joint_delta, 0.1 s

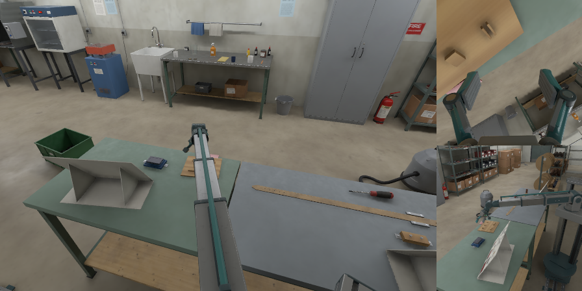R joints 46 85 208 201 5 -57 -135, 739 -689 925, 38 -29 -88, 92 2 39, 81. Torso joints 710. Base. Camera 6 99 1716, 47 -66 -58, -81 -58 0

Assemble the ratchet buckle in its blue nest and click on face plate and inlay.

R524495505505406497313500 B500500500
